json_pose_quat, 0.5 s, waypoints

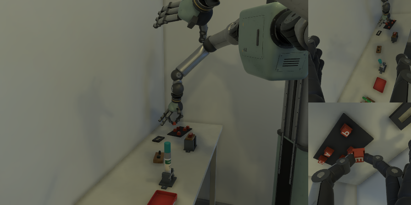R 365 -572 97, 7 -24 -97, 99 17 2, 10, tips 0 -15 145, 23 86 142, 0 12 147, -23 89 140. L 449 203 654, 22 -88 -41, -90 -3 -43, 126, tips 0 76 145, 23 -74 147, 0 -74 147, -23 -74 147. Base. Camera 590 1037 636, -6 -97 -25, -100 7 -3
{"right": {"position": [0.365, -0.572, 0.097], "rotation": [0.104, 0.641, 0.757, -0.072], "gripper": 0.010, "thumb": [0.000, -0.015, 0.145], "index": [0.023, 0.086, 0.142], "middle": [0.000, 0.012, 0.147], "ring": [-0.023, 0.089, 0.140]}, "left": {"position": [0.449, 0.203, 0.654], "rotation": [0.218, 0.516, -0.663, 0.497], "gripper": 0.126, "thumb": [0.000, 0.076, 0.145], "index": [0.023, -0.074, 0.147], "middle": [0.000, -0.074, 0.147], "ring": [-0.023, -0.074, 0.147]}, "base": [0.000, 0.000, 0.000]}

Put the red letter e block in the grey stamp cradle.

{"right": {"position": [0.347, -0.501, 0.126], "rotation": [0.104, 0.275, 0.954, -0.057], "gripper": 0.000, "thumb": [0.000, -0.002, 0.139], "index": [0.023, 0.081, 0.144], "middle": [0.000, -0.007, 0.137], "ring": [-0.023, 0.088, 0.140]}, "left": {"position": [0.449, 0.204, 0.654]}}
